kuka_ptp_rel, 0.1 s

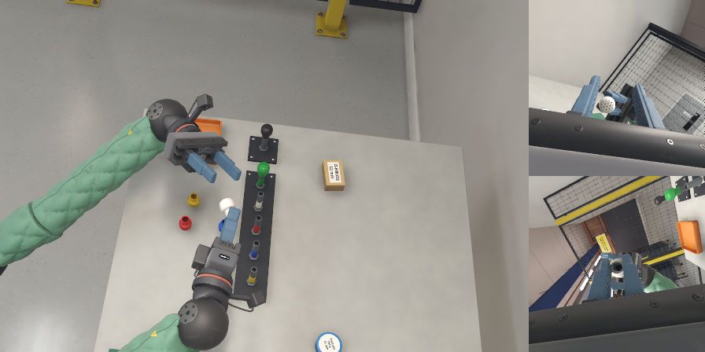R joints 45 -10 -19 75 -106 56 47, 951 244 253, 28 96 -1, -15 3 -99, 17. L joints 38 4 21 87 -88 75 -32, 935 316 290, 50 -81 32, -83 -34 44, 46. Torso joints 696. Camera 858 -327 1350, 12 51 -85, 99 -7 10

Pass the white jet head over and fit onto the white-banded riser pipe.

R: PTP_REL {A1 0.02, A2 0.30, A3 -0.82, A4 0.28, A5 0.82, A6 -2.05, A7 2.10}
R: GRIP(0.0)
L: PTP_REL {A1 -0.01, A2 0.01, A3 -0.01, A4 0.09, A5 -0.02, A6 -0.01, A7 0.08}
